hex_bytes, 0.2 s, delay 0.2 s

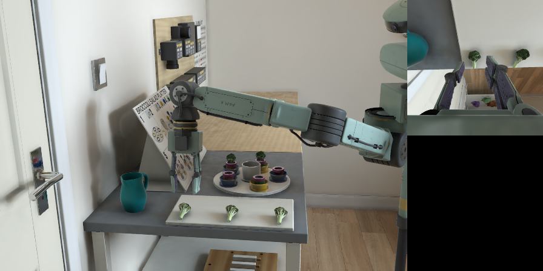R -65 458 1173, -4 98 -19, 98 0 -22, 45. Base. Camera 545, -1 26 96, 100 3 0

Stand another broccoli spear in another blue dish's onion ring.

8007FD80B80C7F880B9FB800800800
